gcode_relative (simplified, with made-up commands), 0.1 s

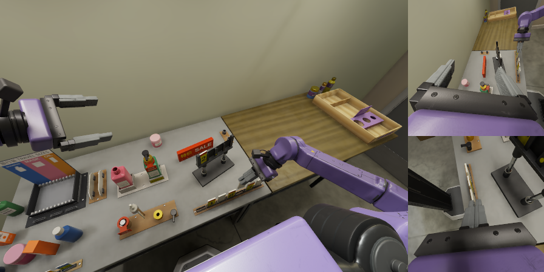R 316 -272 965, 5 65 -76, 100 -6 0, 4. L 485 106 1280, 33 -84 -43, -90 -14 -41, 94. Base. Camera 122 -29 1555, 60 -24 -76, -37 -93 0

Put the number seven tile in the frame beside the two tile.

T1 G91 G1 X9.1 Y-4.7 Z8.4 A-0.1 B0.0 C-4.0 S0.0
